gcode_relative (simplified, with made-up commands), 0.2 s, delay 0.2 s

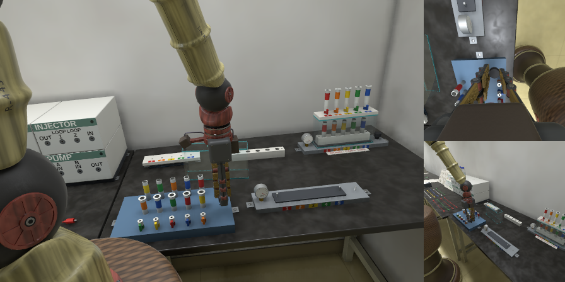R 309 -348 900, 1 -1 -100, -96 29 -1, 25. Base. Camera -278 -142 1352, 86 -28 -43, -35 -93 -9

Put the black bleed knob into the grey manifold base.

G91 G1 X-2.3 Y-19.6 Z1.8 A-0.3 B0.2 C6.9 S15.5
